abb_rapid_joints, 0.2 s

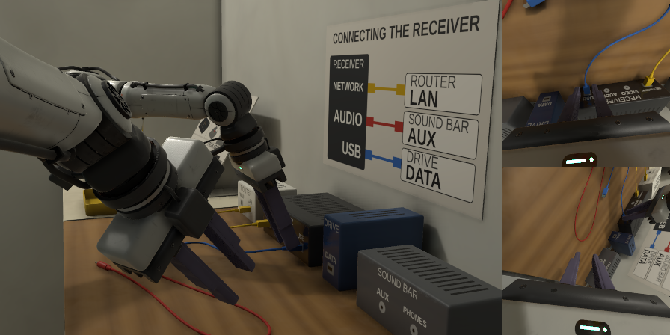R joints 104 69 -118 135 -132 41 -38, 469 -171 113, 59 38 -71, 60 38 70, 30. L joints 77 22 -81 71 59 -74 50, 660 135 48, 41 1 -91, 0 100 1, 30. Torso joints 308. Camera 302 -718 338, 32 93 -18, 95 -32 0
T_ROB_R: MoveAbsJ [103.7,68.9,-118.2,134.5,-132.5,41.5,-37.6], vmax, fine, tool0;
T_ROB_R: g_MoveTo 29.8;
T_ROB_L: MoveAbsJ [77.1,22.3,-81.1,70.9,58.6,-74.1,50.3], vmax, fine, tool0;
T_ROB_L: g_MoveTo 29.7;
Set_torso [308.1];

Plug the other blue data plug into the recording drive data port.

T_ROB_L: MoveAbsJ [78.8,24.3,-79.7,75.1,60.8,-77.9,50.1], vmax, fine, tool0;
